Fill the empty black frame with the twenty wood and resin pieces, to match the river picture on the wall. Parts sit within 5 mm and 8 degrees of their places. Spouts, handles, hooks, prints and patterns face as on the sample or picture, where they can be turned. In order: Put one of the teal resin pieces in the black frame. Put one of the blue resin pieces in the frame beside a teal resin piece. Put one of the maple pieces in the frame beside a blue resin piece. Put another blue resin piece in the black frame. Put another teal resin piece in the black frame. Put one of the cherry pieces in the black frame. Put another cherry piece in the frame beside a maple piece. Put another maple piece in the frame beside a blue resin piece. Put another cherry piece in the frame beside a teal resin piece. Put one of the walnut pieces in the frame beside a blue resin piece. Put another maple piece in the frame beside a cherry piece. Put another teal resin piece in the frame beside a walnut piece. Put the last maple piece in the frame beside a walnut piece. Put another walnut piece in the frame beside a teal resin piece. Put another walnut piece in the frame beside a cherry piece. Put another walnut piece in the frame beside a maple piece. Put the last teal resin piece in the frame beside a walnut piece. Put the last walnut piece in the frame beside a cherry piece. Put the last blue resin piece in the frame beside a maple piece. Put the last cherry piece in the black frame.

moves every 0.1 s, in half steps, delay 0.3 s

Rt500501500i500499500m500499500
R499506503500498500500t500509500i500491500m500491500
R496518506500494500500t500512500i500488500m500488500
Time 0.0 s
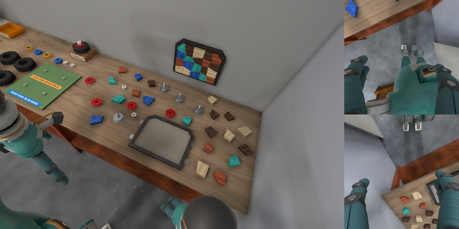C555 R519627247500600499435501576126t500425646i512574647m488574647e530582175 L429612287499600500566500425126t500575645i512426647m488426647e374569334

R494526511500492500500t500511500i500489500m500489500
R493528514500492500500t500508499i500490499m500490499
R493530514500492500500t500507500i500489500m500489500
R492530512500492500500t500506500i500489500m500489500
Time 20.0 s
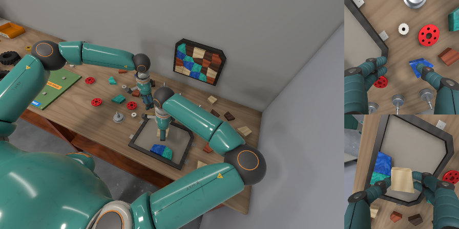C555 R497662334501600500505500600039t500472645i512527646m488529646e548594283 L478664382500600500450500586058t500538646i512463647m488463647e407590364

R450538495501520502500
R475538497499514503500
R493528499498508501500
R500514500
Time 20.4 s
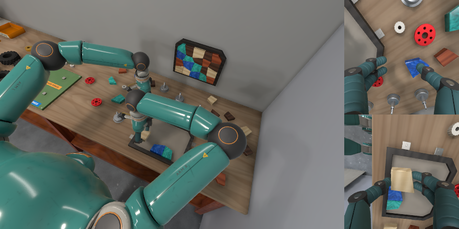C555 R479666332501600500524499597039t500472645i512527646m488529646e540594295 L477664383501600500448500586058t500538646i512463647m488463647e407590364

R500506500
hold
hold
R503506501
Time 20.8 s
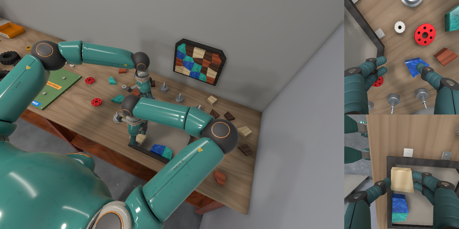C555 R477671332501600499529500596039t500472645i512527646m488529646e540596297 L478664383500600500448500586058t500538646i512463647m488463647e407590364

R503514501500498500500
R501520502
R498520501
R500516500
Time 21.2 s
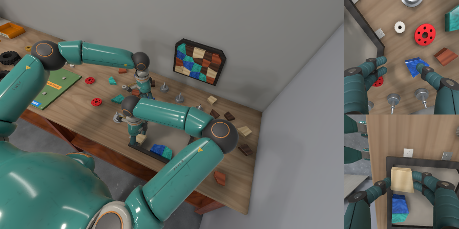C555 R477672332501600499529500596039t500472645i512527646m488529646e540597297 L478664383501600500448500586058t500538646i512463647m488463647e407590364

R500512500
hold
hold
hold
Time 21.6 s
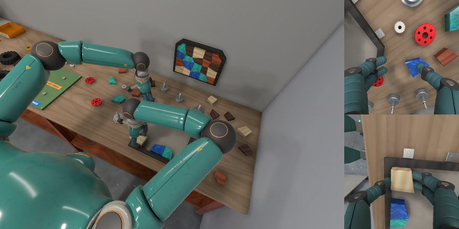C555 R477676332501600499529500596039t500472645i512527646m488529646e540599298 L478664383501600500448500586058t500538646i512463647m488463647e407590364

R500502500t500505499i500496499m500495499
Rt500501500i500499500m500499500
Rt500499500i500502500m500502500
R500496500t500497500i500503500m500503500
R500484500t500497500i500504500m500504500
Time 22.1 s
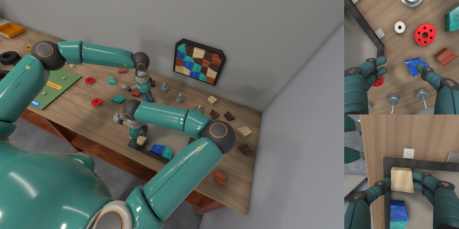C555 R477677332501600499529500596039t500472646i512527646m488530646e540600298 L478664383501600500448500586058t500538646i512463647m488463647e407590364

R500474500502504499500t500500499i500500499m500500499
R500470500501528502500t500493500i500507500m500506500
R500468500501552502500m500504500
R502470499500566500500e498470490
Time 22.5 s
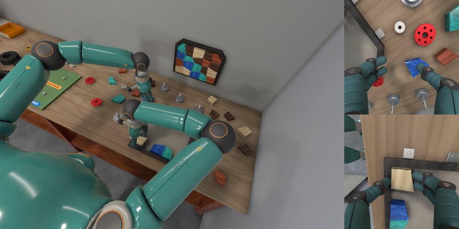C555 R477675332501600500529500596046t500469646i512530646m488533647e540598298 L478664383501600500448500586058t500538646i512463647m488463647e407590364

R500474500500570500500m500501500
R500478500498564501500
R500482500498552501500
R500486500500538500500
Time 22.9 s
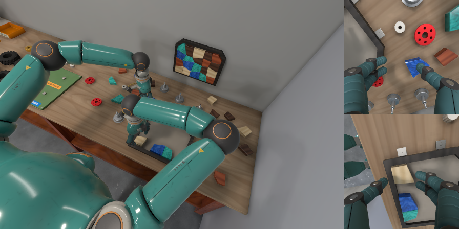C555 R477668332500600500564499577056t500463646i512536646m488536646e540593296 L478664383501600500448500586058t500538646i512463647m488463647e407590364

R500492500500524500500
R500498500500512500500
hold
R500500500
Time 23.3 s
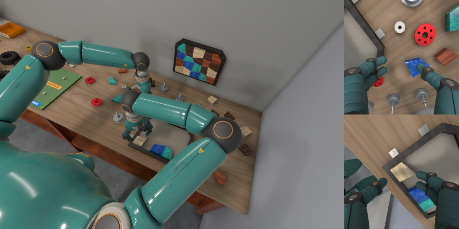C555 R477664332500600500586500550057t500462646i512536646m488536646e539591295 L478664383500600500448500586058t500538646i512463647m488463647e407590364

hold
hold
B507504500
B520511500
B533518499
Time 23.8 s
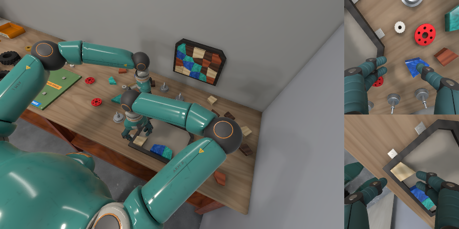C555 R477664332500600500588500548057t500462646i512536646m488536646e539591295 L478664383501600500448500586058t500538646i512463647m488463647e407590364

B543524499
B549527499
B549527499
B543524500
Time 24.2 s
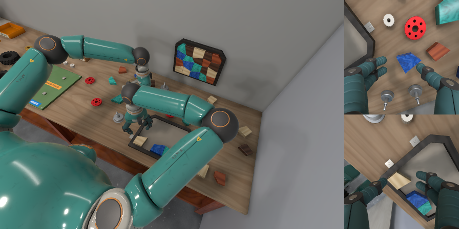C555 R476664346500600500588500547057t500462646i512536646m488536646e538591309 L477664397500600501449500586058t500538646i512463647m488463647e406590378

B534519500
B521512500
B508504499
hold
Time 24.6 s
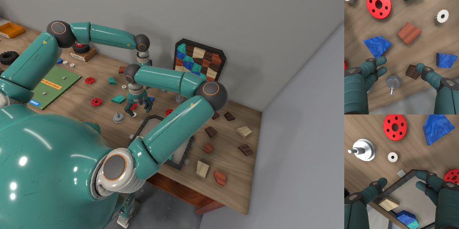C555 R474665369500600500588500547057t500462646i512536646m488536646e537591331 L475664420501600500449500586058t500538646i512463647m488463647e404590400

L501496493
hold
hold
hold
